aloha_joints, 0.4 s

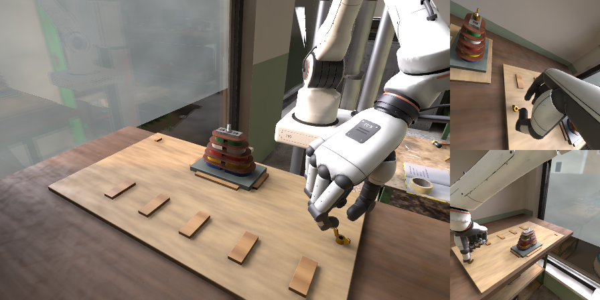R joints -28 21 103 -61 56 77, 646 183 53, -2 -1 -100, 82 -57 -1, 11, tips 24 43 154, 25 90 157, 9 61 105, -14 57 94, -30 56 84. Torso joints 459. Base. Camera 1054 184 380, -77 -44 -47, -51 86 1
[-0.480, 0.373, 1.794, -1.065, 0.979, 1.340, 0.08, 0.024, 0.043, 0.154, 0.025, 0.090, 0.157, 0.009, 0.061, 0.105, -0.014, 0.057, 0.094, -0.030, 0.056, 0.084, 0.459, 0.000, 0.000, 0.000]

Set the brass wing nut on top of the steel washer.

[-0.480, 0.389, 1.812, -1.078, 0.923, 1.396, 0.08, 0.024, 0.042, 0.155, 0.024, 0.090, 0.156, 0.009, 0.061, 0.105, -0.014, 0.058, 0.093, -0.030, 0.056, 0.084, 0.459, 0.000, 0.000, 0.000]
